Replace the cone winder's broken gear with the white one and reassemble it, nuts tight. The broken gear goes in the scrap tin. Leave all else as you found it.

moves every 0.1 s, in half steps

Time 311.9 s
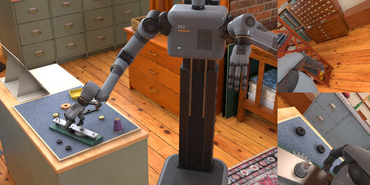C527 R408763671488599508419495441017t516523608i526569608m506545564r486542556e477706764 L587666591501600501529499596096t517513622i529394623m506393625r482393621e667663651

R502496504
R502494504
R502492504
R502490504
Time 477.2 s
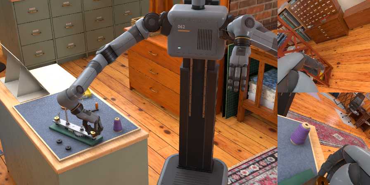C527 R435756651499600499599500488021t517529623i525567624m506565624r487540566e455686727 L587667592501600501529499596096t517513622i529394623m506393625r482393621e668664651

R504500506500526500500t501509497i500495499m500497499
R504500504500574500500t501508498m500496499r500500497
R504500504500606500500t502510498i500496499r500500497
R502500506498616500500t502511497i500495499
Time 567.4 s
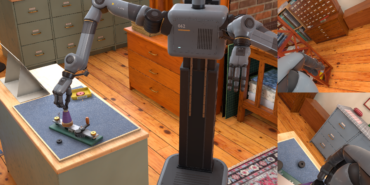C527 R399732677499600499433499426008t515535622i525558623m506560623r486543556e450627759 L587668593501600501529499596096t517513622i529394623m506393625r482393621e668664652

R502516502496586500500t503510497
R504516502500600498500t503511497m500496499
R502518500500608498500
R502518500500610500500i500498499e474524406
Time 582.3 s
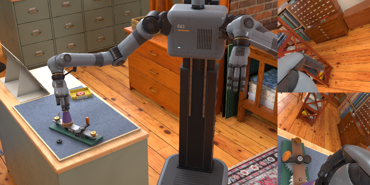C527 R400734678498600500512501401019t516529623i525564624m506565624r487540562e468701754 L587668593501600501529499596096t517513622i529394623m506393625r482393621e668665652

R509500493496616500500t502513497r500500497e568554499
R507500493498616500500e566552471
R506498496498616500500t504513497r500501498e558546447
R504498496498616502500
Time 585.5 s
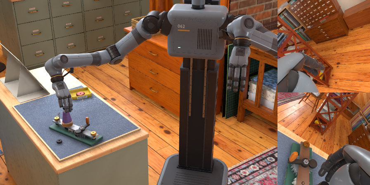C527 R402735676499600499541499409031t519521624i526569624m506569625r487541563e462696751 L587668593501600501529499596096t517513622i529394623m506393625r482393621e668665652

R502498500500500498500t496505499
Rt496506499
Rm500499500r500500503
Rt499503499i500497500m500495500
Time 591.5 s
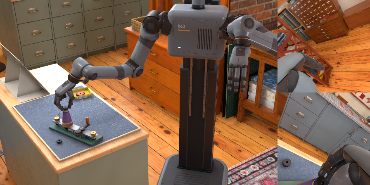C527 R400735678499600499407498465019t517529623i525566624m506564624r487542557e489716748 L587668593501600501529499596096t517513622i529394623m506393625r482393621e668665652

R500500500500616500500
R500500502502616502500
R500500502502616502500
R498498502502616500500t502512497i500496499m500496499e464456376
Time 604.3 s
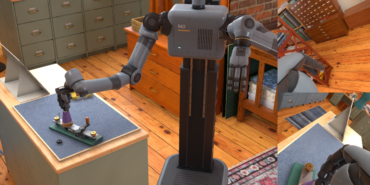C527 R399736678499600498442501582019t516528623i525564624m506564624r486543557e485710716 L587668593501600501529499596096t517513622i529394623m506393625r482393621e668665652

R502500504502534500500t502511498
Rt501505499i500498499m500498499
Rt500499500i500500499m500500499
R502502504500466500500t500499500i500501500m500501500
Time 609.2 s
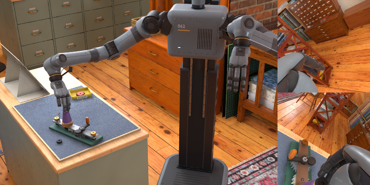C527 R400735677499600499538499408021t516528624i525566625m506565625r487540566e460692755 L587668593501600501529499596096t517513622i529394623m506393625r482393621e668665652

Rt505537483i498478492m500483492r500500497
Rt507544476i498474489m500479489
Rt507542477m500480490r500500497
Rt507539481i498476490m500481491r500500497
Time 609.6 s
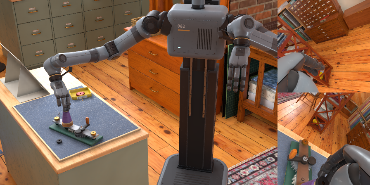C527 R400735678499600499538499408017t515531623i525565625m506564624r487540563e460692755 L587668593501600501529499596096t517513622i529394623m506393625r482393621e668665652

Rt507532486i498480492m500484493
Rt506530487i498480493m500485494r500500497
Ri498481493
Rt506531487r500501497
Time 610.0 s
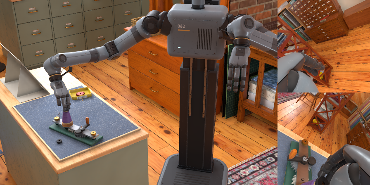C527 R400735678499600499538499408017t515531623i525565625m506564624r487540560e460692755 L587668593501600501529499596096t517513622i529394623m506393625r482393621e668665652

hold
R504500502500504500500
R504500502500518500500r500501498
R504500502500532500500
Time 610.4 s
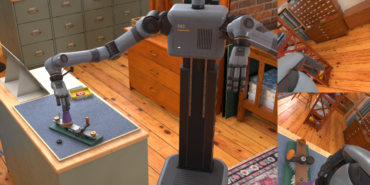C527 R400735677499600499530499405017t516530623i525565625m506563624r487542557e461693756 L587668593501600501529499596096t517513622i529394623m506393625r482393621e668665652

R504500502500536500500
R504500502500538500500t506533486i498480493r500501500
R504500502500538500500m500485493
R504500502500536502500
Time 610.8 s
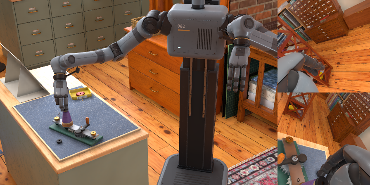C527 R400735678500600499501499400017t517530623i525565625m506563624r486543557e465696761 L587668593501600501529499596096t517513622i529394623m506393625r482393621e668665652

R504500502500536502500
R504500502498536500500t505532487m500486494
R504500502498536500500t505535484i498479492m500484493
R504500502500536500500t506538482i498477491m500483492
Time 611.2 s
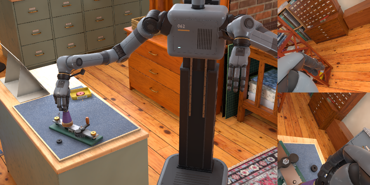C527 R400735678499600499474499403017t517530623i525565625m506563624r486543557e470700764 L587668593501600501529499596096t517513622i529394623m506393625r482393621e668665652

R502500502500538500500t507541479i498476490m500481491
R502500502500538500500t507543477i498474489m500480490
R504500502500536502500
R502500500500536502500t507539480i498476490m500482491
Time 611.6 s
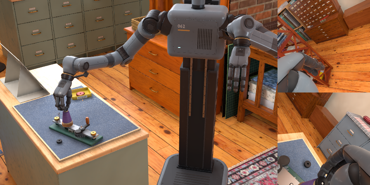C527 R400735678499600499451499413017t516531623i525564625m506563624r486543557e475704765 L587668593501600501529499596096t517513622i529394623m506393625r482393621e668665652

R502500500500536500500t506535484i498478492m500484493r500500499
R502500502500536500500i498479492m500485493
R502500502500538500500t507539481i498477491m500483492
R502500502500538500500t507541479i498476490m500482491
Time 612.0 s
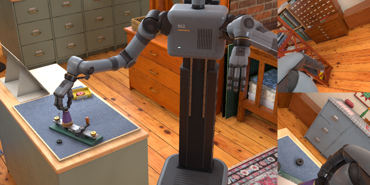C527 R400735678499600499428499430017t516530623i525564625m506563624r486543556e479707762 L587668593501600501529499596096t517513622i529394623m506393625r482393621e668665652

R502500500500536500500t506534485i498479492m500485493
R502500500500536500500t506535484
R502500502500536500500t507539481i498477491m500483491
R502500500502536500500t507543477i498475489m500481490
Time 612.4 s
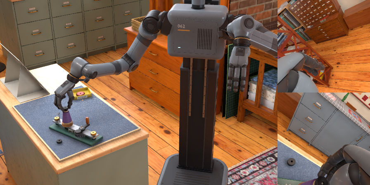C527 R400735678499600499410499456017t516530623i525564625m506563624r486543556e483711757 L587668593501600501529499596096t517513622i529394623m506393625r482393621e668665652

R502500500502536500500i498474489m500480490
R502500502500536500500t508543477
R500500502500538500500r500500501
R500500502500538500500t508539480i498477490m500482491
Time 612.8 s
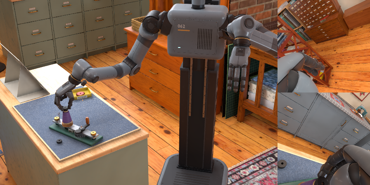C527 R400735678499600499401499483017t516530623i525564625m506563624r486543556e485713751 L587668593501600501529499596096t517513622i529394623m506393625r482393621e668665652

R502500502500536500500t508543477i498475489m500481490
R502500502502536500500
R500500502502536500500
R500500502500536500500
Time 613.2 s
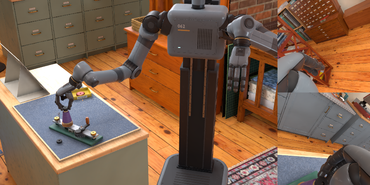C527 R400736678499600499401500511017t517530623i525564625m506563624r486543557e486715743 L587668593501600501529499596096t517513622i529394623m506393625r482393621e668665652

R500500502500536500500
R500500502500532500500
R500500502500518500500
hold
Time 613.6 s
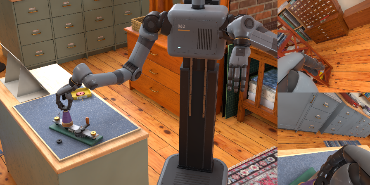C527 R400736678499600499405500530017t517530623i525564625m506563624r486543557e486715737 L587668593501600501529499596096t517513622i529394623m506393625r482393621e668665652

hold
R500500502500504500500
R500500502500518500500
R500500502500528500500
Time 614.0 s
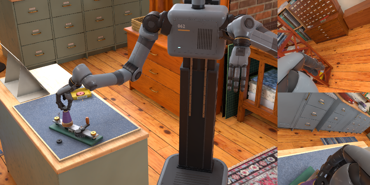C527 R400736678499600499407500536017t517530623i525564625m506563624r486543557e486715735 L587668593501600501529499596096t517513622i529394623m506393625r482393621e668665652

R500500502502534500500
R500500502502536500500
R500500504500534500500
R500500504500534500500
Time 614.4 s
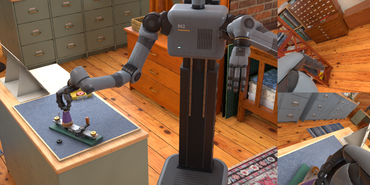C527 R400736678499600499421500561017t515530623i525564625m506563624r486543557e485713727 L587668593501600501529499596096t517513622i529394623m506393625r482393621e668665652

R500500504500536500500
R500500504500532500500
R500500502500522500500
R500500504500516498500
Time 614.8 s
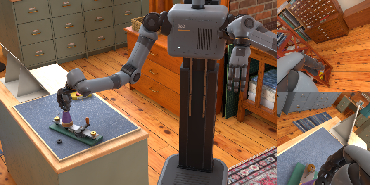C527 R399736678499600499435500576016t512531623i525564625m506563624r486543557e484711720 L587668593501600501529499596096t517513622i529394623m506393625r482393621e668665652

R502500504500514498500t514543477
R502500504500512500500
R502500504500512500500
R500500504500512500500
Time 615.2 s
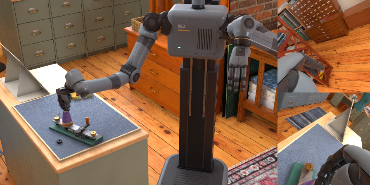C527 R400736678499600499442500582016t512531623i525564625m506562623r486543557e483710718 L587668593501600501529499596096t517513622i529394623m506393625r482393621e668665652

R500500504500512500500
R502500504500496500500 B500500500
Rt515543476
hold
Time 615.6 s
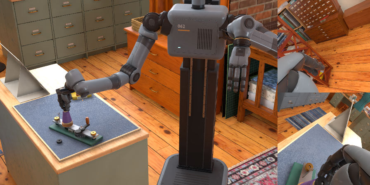C527 R400736678499600499441500581016t514530623i525564625m506562623r486543557e484710718 L587668593501600501529499596096t517513622i529394623m506393625r482393621e668665652

hold
L502502504
R500500502500506500500
R498500502498516500500
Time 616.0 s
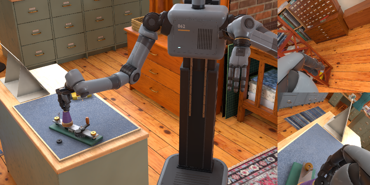C527 R400736678499600499444500583016t515530623i525564625m506562623r486543557e484710717 L587668593501600501529499596096t517513622i529394623m506393625r482393621e668665652

R498500502498522500500
R498500502500524500500
R498500502500522500500
hold
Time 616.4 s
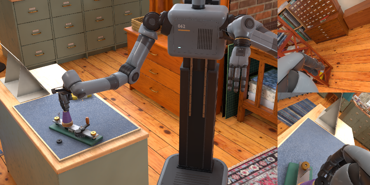C527 R400736678499600499457501590016t514530623i525564625m506562623r486543557e482708713 L587668593501600501529499596096t517513622i529394623m506393625r482393621e668665652

hold
R502500504500500500500
Rt514544476i498474489m500483491
hold
hold
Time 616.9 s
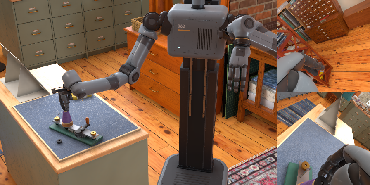C527 R400736678499600499456500590016t515531623i525564625m506562623r486543557e483708713 L587668593501600501529499596096t517513622i529394623m506393625r482393621e668665652

R502500504500500500500
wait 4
Rt508524491i499486495m500491496
Rt499500500i500499500m500499500
Rt500499500i500501500m500501500
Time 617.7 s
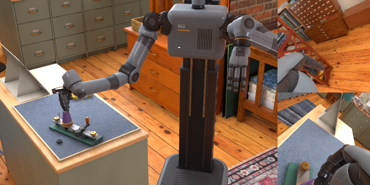C527 R400736678499600499456500590019t514528623i525565625m506562623r486543557e483708713 L587668593501600501529499596096t517513622i529394623m506393625r482393621e668665652

Rt500499500i500502500m500502500
Rt501499500i500502500m500502500
Ri500503500m500503500
Rt502492500i501507500m500509501r500499504
Rt503491500m500509501r500499505
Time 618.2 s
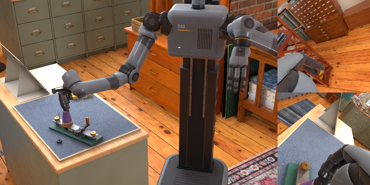C527 R400736678499600499456500590026t515525624i526569625m506566624r486543557e483708713 L587668593501600501529499596096t517513622i529394623m506393625r482393621e668665652

Rt502493500i500504500m500506501r500499505
Rt501499500r500499505
Rr500499505
Rr500499504
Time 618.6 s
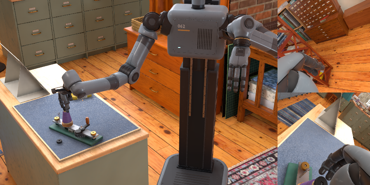C527 R400736678499600499456500590037t517520624i526573625m506573625r487541564e482708713 L587668593501600501529499596096t517513622i529394623m506393625r482393621e668665652

hold
hold
R500480502498502500500e491482469
R498462498498500498500t500499500m500501500e495476456
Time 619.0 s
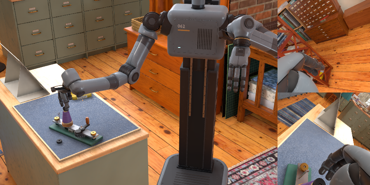C527 R399733678499600498457501590036t517520624i526573625m506573625r487541566e483708712 L587668593501600501529499596096t517513622i529394623m506393625r482393621e668665652

R497454486500478498500e501480460
R496458478502456500500e502490478
R494474472500442502500
R493492468500434500500
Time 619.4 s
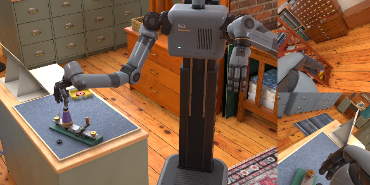C527 R398726672499600499429500570037t517520624i526573625m506573625r487541566e484708711 L587668593501600501529499596096t517513622i529394623m506393625r482393621e668665652

R493502466500430500500
R491506467498428500500
R493508464498430500500
R493508464498430500500
